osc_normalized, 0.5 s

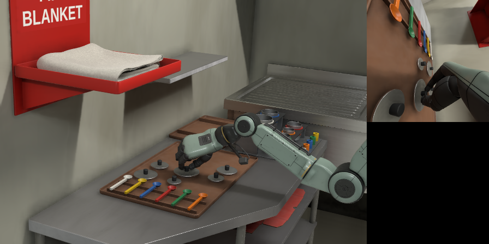R 414 610 34, 59 26 -76, -29 95 9, 3, tips 19 40 149, 21 72 150, 8 53 90, -14 49 80. Base. Camera -1286 713 716, 95 -5 -30, -3 -100 5

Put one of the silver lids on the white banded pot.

[0.000, 0.001, 0.065, 0.000, 0.000, 0.000, 1.00, 0.006, 0.057, -0.017, 0.008, -0.039, -0.016, 0.000, 0.001, -0.039, 0.000, -0.002, -0.028, 0.000, 0.000, 0.000]
